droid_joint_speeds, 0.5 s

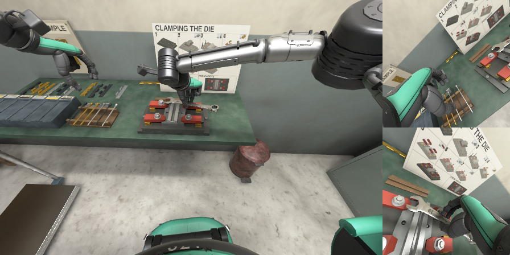R joints 114 17 -109 95 65 -89 105, 553 -36 100, 2 -10 -100, 89 -46 6, 14, tips 16 31 124, 24 61 125, 7 61 125, -10 43 56, -22 42 51. L joints 105 70 -82 102 84 -68 18, 558 299 203, 1 0 -100, -96 26 0, 54, tips 15 -12 125, 23 -81 126, 6 -81 125, -10 -40 66, -21 -39 59. Torso joints 230. Base. Camera 143 -7 427, 64 -7 -76, -9 -100 1

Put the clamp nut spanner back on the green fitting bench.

[0.06, 0.15, 0.04, 0.14, 0.00, 0.03, -0.08, 1.00, -0.002, -0.004, 0.001, 0.000, 0.002, 0.001, 0.001, 0.002, 0.002, 0.000, 0.000, 0.000, 0.000, 0.000, 0.000, 0.00, 0.00, 0.00, 0.00, 0.00, 0.00, 0.00, 0.44, 0.000, 0.000, 0.000, 0.000, 0.000, 0.000, 0.000, 0.000, 0.000, 0.000, 0.000, 0.000, 0.000, 0.000, 0.000, 0.000, 0.000, 0.000, 0.000]
